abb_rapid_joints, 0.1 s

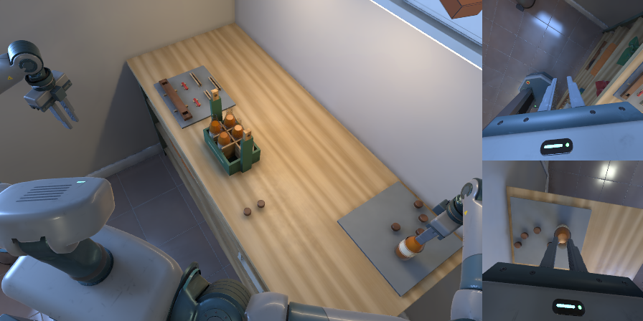R joints 121 81 -119 80 -86 92 -54, 494 -704 170, -1 0 -100, -79 61 1, 25. L joints 100 80 -79 117 -78 108 -51, 444 479 259, 0 0 -100, 100 0 0, 24. Torso joints 728. Base. Camera 12 -298 1034, 52 19 -83, 35 -94 0
T_ROB_R: MoveAbsJ [120.8,81.4,-119.1,80.4,-85.8,92.3,-54.4], vmax, fine, tool0;
T_ROB_R: g_MoveTo 24.7;
T_ROB_L: MoveAbsJ [100.3,80.1,-78.9,117.1,-78.5,107.7,-50.8], vmax, fine, tool0;
T_ROB_L: g_MoveTo 23.7;
Set_torso [728.0];
Set_base [0.0,0.0,0.0];

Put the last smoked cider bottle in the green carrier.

T_ROB_R: MoveAbsJ [123.3,80.9,-116.8,83.0,-85.7,96.8,-51.1], vmax, fine, tool0;
T_ROB_R: g_MoveTo 0.3;
T_ROB_L: MoveAbsJ [100.3,80.2,-78.9,117.2,-78.5,107.7,-50.8], vmax, fine, tool0;
Set_base [0.0,0.1,0.0];
